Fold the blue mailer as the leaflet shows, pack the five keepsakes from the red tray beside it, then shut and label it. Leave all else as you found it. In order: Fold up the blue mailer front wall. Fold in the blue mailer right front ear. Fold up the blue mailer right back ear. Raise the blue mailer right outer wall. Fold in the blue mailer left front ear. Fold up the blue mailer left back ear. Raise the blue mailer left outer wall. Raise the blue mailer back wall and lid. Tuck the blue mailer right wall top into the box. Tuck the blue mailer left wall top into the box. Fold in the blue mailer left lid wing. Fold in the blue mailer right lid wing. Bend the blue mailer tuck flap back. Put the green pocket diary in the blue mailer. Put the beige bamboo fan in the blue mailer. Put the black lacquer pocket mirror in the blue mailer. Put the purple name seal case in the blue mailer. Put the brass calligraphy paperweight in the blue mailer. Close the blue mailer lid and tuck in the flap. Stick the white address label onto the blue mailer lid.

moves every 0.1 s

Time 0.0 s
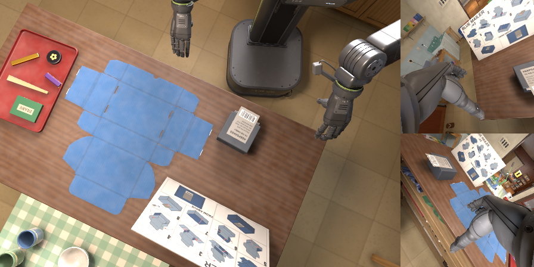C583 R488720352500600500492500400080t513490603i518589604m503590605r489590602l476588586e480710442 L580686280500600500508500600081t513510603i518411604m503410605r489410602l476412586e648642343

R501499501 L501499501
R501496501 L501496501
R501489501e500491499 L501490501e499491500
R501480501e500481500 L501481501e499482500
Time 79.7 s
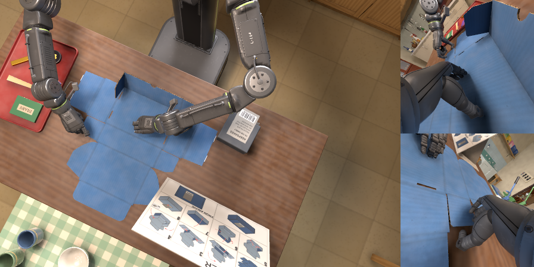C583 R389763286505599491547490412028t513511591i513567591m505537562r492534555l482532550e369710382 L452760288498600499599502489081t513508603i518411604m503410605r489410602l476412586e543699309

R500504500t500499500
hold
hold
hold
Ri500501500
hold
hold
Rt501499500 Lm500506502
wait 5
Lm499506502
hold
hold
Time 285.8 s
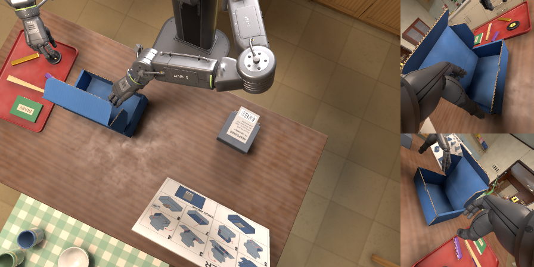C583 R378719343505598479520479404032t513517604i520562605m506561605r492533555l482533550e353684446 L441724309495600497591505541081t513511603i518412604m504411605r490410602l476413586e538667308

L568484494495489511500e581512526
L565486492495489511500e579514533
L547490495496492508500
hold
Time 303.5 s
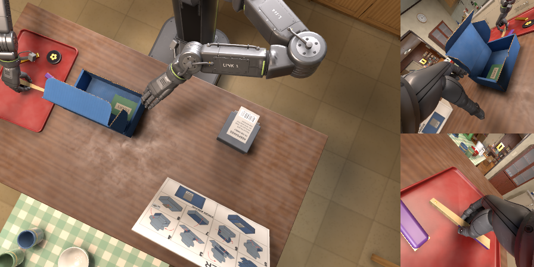C583 R333759325500600500463500407014t512522605i520548605m505549606r492534555l482533550e351684414 L464719307482598489583521551081t513511603i518412604m504411605r490410602l476413586e566672319

Rt502519494i499494497m499491496r500500498l500500498
Rt503529489i498490495m499487494
R500502501t504531487i498488495m499487494r500500497l501500498
R500498500t503530488l501500498
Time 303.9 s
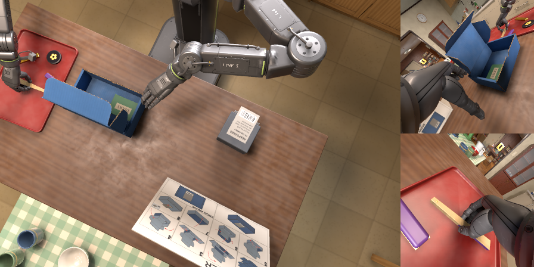C583 R333759325500600500463500407010t512524605i520547605m505547605r492534553l482533548e350684415 L464719307482598489583521551081t513511603i518412604m504411605r490410602l476413586e566672319

R500491500r500500498
R500472500m499487493r500500498l500500498
R501454501i496488495r500500498l500500498
R501458502
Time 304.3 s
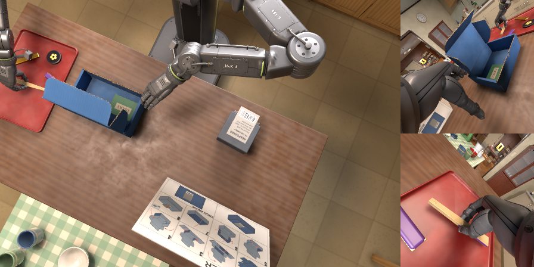C583 R333752325500600500463500407010t512524605i521546605m508548605r492534551l482533546e350682417 L464719306483598489583520551081t513511603i518412604m504411605r490410602l476413586e566672319

Rt504529488m496486492r500500498l500500498
R501491501
hold
R501499500r500501498l500501499
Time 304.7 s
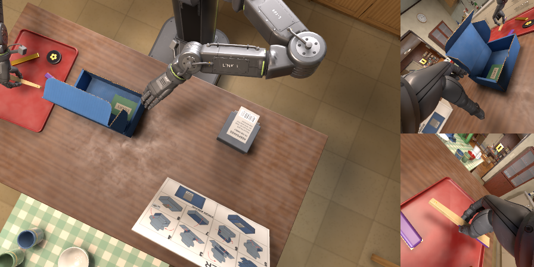C583 R333746325500600500463500407010t512524605i519547605m508548605r492534549l482533544e350680419 L464719307483598489583520551081t513511603i518412604m504411605r490410602l476413586e566672319

hold
R511494504
R529484509
R545476514500501500500
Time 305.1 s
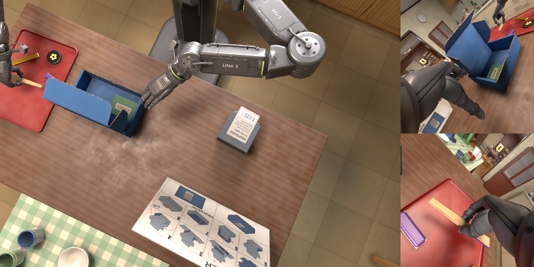C583 R336744326500600500463500407010t512524605i519547605m508548605r492534548l482534543e350680421 L464719307483598489583520551081t513511603i518412604m504411605r490410602l476413586e566672319

R555473517t505529488m497485492r499501499l500501499
R560476519
R562480518e501493510
R563484515500501499500m502488493r500501500
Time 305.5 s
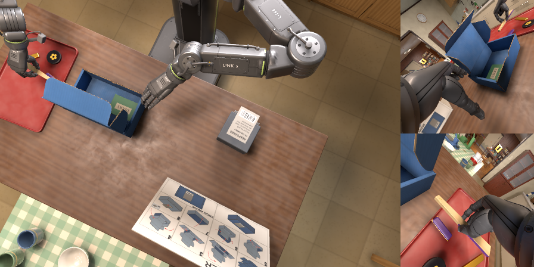C583 R355736332499600500462499407010t515524605i519548605m501545604r491535547l482535543e350678427 L464719307483598489583520551081t513511603i518412604m504411605r490410602l476413586e566672319

R565487510t501529488m503490495
R566491503
R566495494
R564498485500501500500
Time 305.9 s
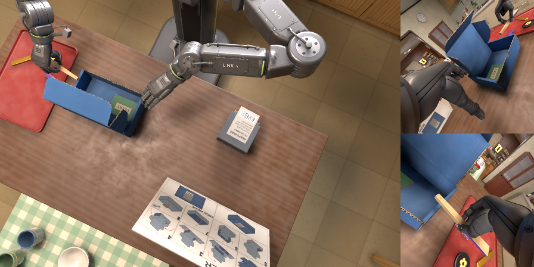C583 R377732333500600499461499408010t515524605i519548605m504546605r491536547l482535543e350676422 L464719307483598489583520551081t513511603i518412604m504411605r490410602l476413586e566672319

R562500477t499529488m501488493e510487438
R558502470497500501500e515488435
R553503462495500502500
R546506456493500503500
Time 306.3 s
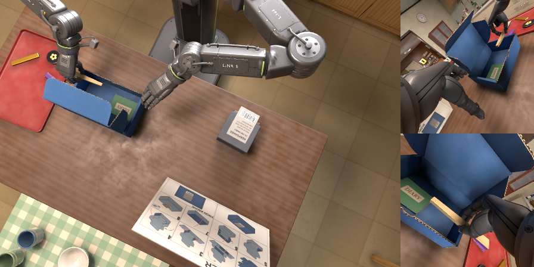C583 R396733324498600497461497408010t512525605i519547605m508547605r491536547l482535543e355672400 L464719306483598489583520551081t513511603i518412604m504411605r490410602l476413586e566672319

R539509452491500503500t503528489m496486492
R528519453490500503500
R515531459490500503500e520523462
R503542466491500503500e515528473
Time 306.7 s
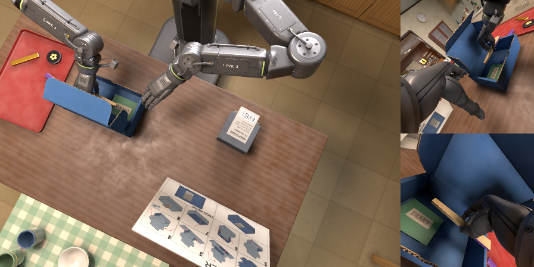C583 R407739307495599488461487409010t511524605i519547605m501547605r491536547l482535543e363676382 L464719306483598489583520551081t513511603i518412604m504411605r490410602l476413586e566672319

R494548472491500503500e512532480
R492547480493500503500
R494539489
R496527497
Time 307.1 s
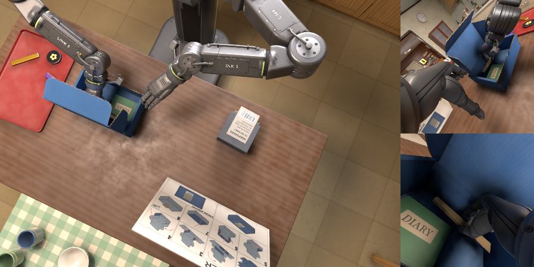C583 R406754299492598481461479410010t512524605i519547605m501546605r491536547l482535543e367686376 L464719306482598489583520551081t513511603i518412604m504411605r490410602l476413586e566672319

R498518501
R498510501t501515496i500493498m503493497
Rt499500500i500499500m500500501
R499504501t500499500i500501500m499501500
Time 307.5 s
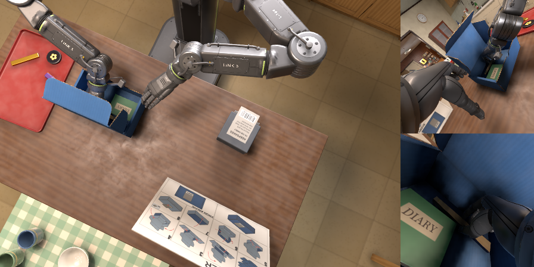C583 R405758299491597480461478411011t512524605i519548606m502547605r491536547l482535543e368689376 L464719307482598489583521551081t513511603i518412604m504411605r490410602l476413586e566672319

Rt500498500i499501499m498501499
Rt500497500i499502499m499501499
Rt501496500i499503499m500502499
Rt501495500i500506500m501506500r500498503l500499501
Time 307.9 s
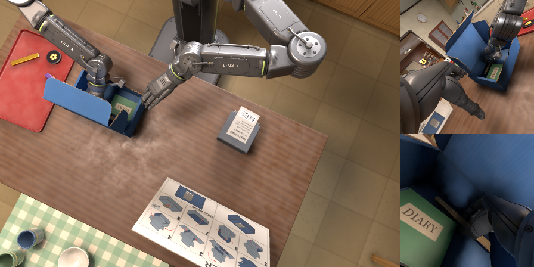C583 R405758298491598480461478411015t511523604i518551605m500550605r491536547l482535543e368689376 L464719307482598489583521551081t513511603i518412604m504411605r490410602l476413586e566672319

Rt502495500i501506500m504507499r500498505l500498505
Ri501504500m503505500r500499504l500499503
Rt502496501i501501500r500500502l501498503
R499495502t502498502m502501501r500500504l501499504
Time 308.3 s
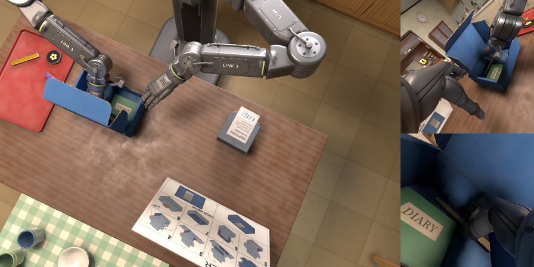C583 R405758299491598480461478411020t512523603i519557605m503556605r492534551l482533546e367689376 L464719307482598489583521551081t513511603i518412604m504411605r490410602l476413586e566672319

R500482503t502507499i500496499m502497499r500500503l501500503e497488503
R503465509502500499500t502518495i499491498m501492497r500501500l500501500e494476506 Le499497500
R507449518504500498500t499500500i500501500m501500500r500500501l500500501e491465511
R505446530507499497500e486463519 Le499502500
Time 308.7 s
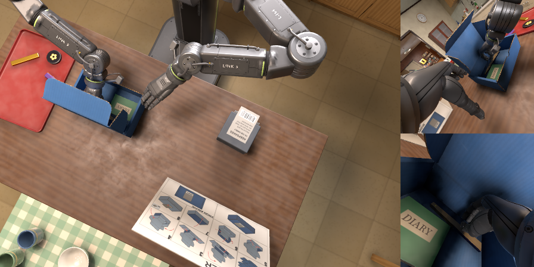C583 R406749301492598481461480410005t514533602i519551604m505551603r492535553l482533548e366683378 L464719306482598490583520551081t513511603i518412604m504411605r490410602l476413586e566671319

R498448540509497496500t499489503
R486461549511495496500m500502501
R474474554511493496500
R464486555510489497500t500494500i500506500m500506500
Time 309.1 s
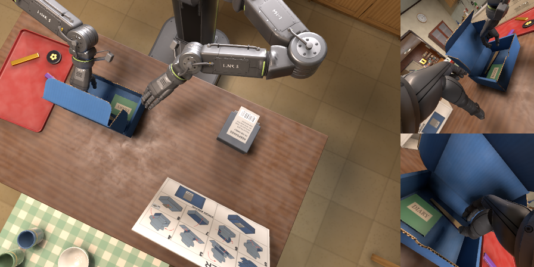C583 R403735316497600491465491407021t512523604i520556605m506556605r492534555l482532550e358673391 L464719306482598490583520551081t513511603i518412604m504411605r490410602l476413586e566672319

R457495553509484498500t500488500i500511501m500511500e475499577
R455500547506480499500t500484500i500515501m500516500e481506578
R456503539504477499500t500483500i500516500m500517500e488510573
R458506533502476499500e494511565
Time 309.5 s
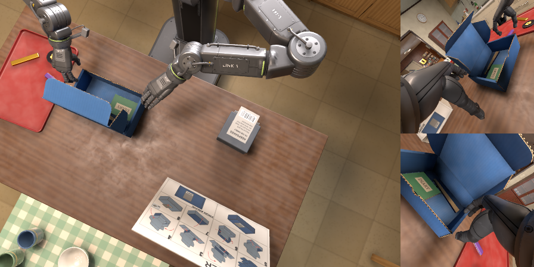C583 R388734332499600499485499401051t512508605i520572606m506572605r492534555l482532550e351674417 L464719307482598489583521551081t513511603i518412604m504411605r490410602l476413586e566672319

R460507529501476499500e499514554
R460508528501476500500
R458508528500476500500
R456510530500476500500
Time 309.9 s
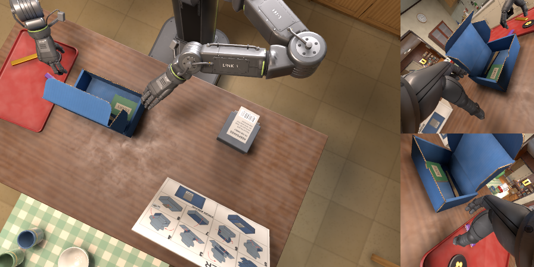C583 R375737342500600501513500401064t512501605i520577605m506578605r492534555l482532550e351679435 L464719307482598490583520551081t513511603i518412604m504411605r490410602l476413586e566672319

R453512531499476500500
R456519530500477501500
R462529526500480501500
R473530519500486501500
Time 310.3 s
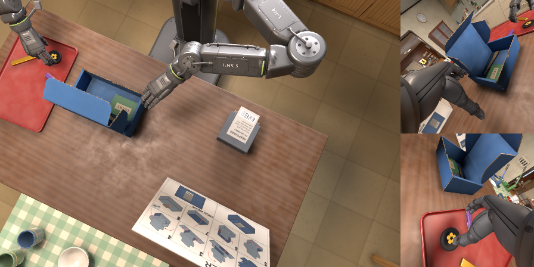C583 R359744352500600500539500408064t512501605i520577605m506578605r492534555l482532550e352683444 L464719307482598489583520551081t513511603i518412604m504411605r490410602l476413586e566672319

R485521511
hold
hold
hold
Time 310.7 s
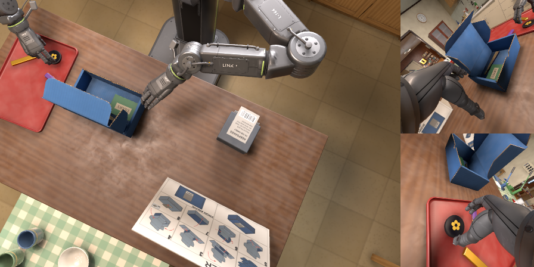C583 R355749354500600500545500411064t512501604i520577605m506578605r492534555l482532550e352684445 L464719307483598489583520551081t513511603i518412604m504411605r490410602l476413586e566672319

hold
R501510500
R501521500
R501526500
R501524501
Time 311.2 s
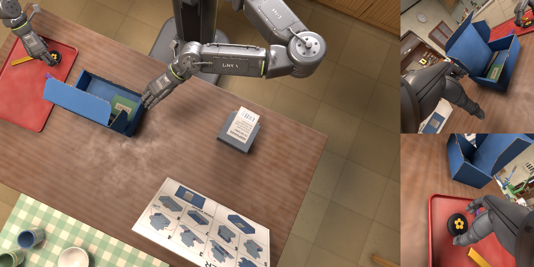C583 R355754354500600500545500411064t512501605i520577605m506578605r492534555l482532550e352685443 L464719307483598489583520551081t513511603i518412604m504411605r490410602l476413586e566672319

R500516501
R501510501
hold
hold
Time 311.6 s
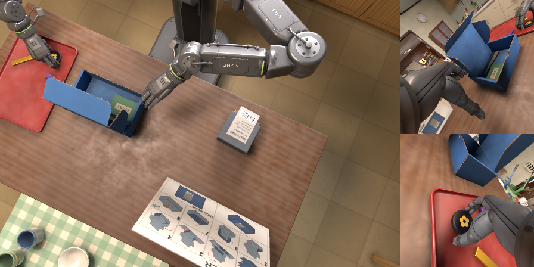C583 R355759354500600500545500411064t512501605i520577605m505578605r492534555l482532550e352685441 L464719307483598489583520551081t513511603i518412604m504411605r490410602l476413586e566672319

hold
Rt500503500i500496500m500497500
Rt500505500i500494500m500495500
Ri500494500
R500501501t500505500i500494500m500495501
Rt500505500i500494500m500495501
Rt500505500i500494500m500495500
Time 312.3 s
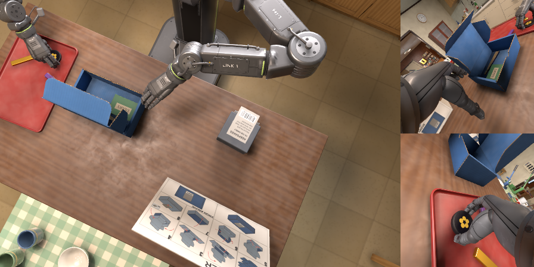C583 R355759354500600500545500411054t512505604i520570605m505574605r492534555l482532550e352685441 L464719307482598489583520551081t513511603i518412604m504411605r490410602l476413586e566672319

Rt501500500i501500500m500495500
hold
Rm500495500
hold
Ri499500500
Rt500502500i499499500m500500501
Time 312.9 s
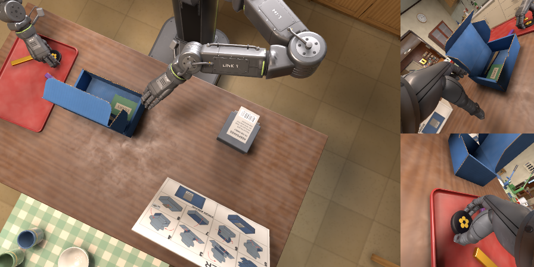C583 R355759354500600500545500411051t513506604i520570605m505570605r492534555l482533550e352685441 L464719307482598489583520551081t513511603i518412604m504411605r490410602l476413586e566672319

Rt500513500i499494500m500495500r500500499l500501499
Rt501523497i499489499m500490498r500500497l501500498
R501501501t502529495i499485498m500486497
R501498501l501500498
R501491501t502528495i499484498m499486497r500500498l501500498
R501471501r500500498
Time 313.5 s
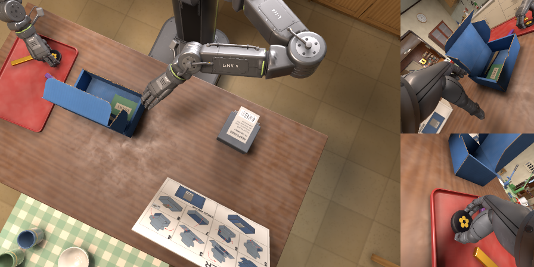C583 R355758354500600500545500411048t513508604i520569605m505568605r492534552l483533547e352685441 L464719307483598489583520551081t513511603i518412604m504411605r490410602l476413586e566672319

R501454501r500500498l500500498
R501459501
R501476501t502529494r500500498l500500498
hold
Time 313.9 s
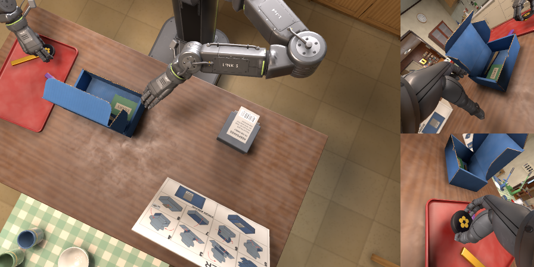C583 R355747354500600500545500411048t513508605i520569605m505568605r492534550l482533545e353684445 L464719307482598489583520551081t513511603i518412604m504411605r490410602l476413586e566672319

hold
Rr500501498l500501499
hold
R510494494500504500500
